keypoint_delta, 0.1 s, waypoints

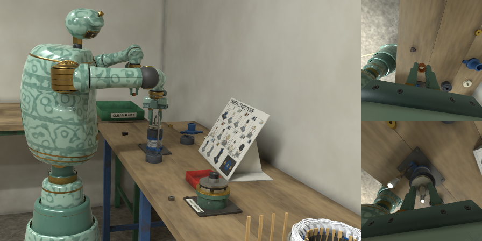R -99 430 1971, 0 100 0, 99 0 -17, 31. L -232 335 2263, 0 100 0, 95 0 32, 19. Base. Camera 1412, 1 20 98, 100 -5 0

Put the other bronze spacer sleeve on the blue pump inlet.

R500470500496500501504500499 L520500480482500494518500506 B500501500
